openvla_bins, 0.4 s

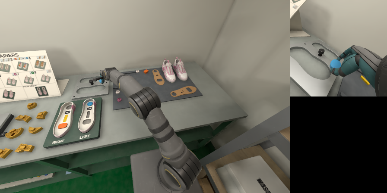R -302 -113 749, -42 52 75, -31 -85 42, 18, tips 13 19 104, 12 60 105, 5 38 54. Base. Head -12 48. Camera 1391, 0 -67 -74

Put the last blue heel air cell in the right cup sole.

65 172 87 138 121 119 8 126 128 128 128 128 128 128 128 128 128 128 128 128 128
